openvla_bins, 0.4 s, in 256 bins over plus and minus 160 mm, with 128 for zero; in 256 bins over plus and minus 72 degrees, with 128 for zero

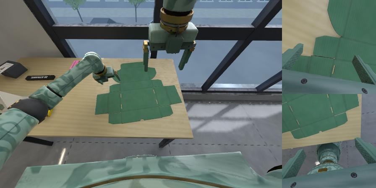R 77 -93 338, 0 57 82, 100 -5 3, 110. L -203 -88 664, 11 29 95, 98 -21 -5, 110. Base. Camera 1366, 0 -57 -82

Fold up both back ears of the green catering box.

128 128 128 128 128 128 255 119 131 127 126 123 132 255 128 128 128
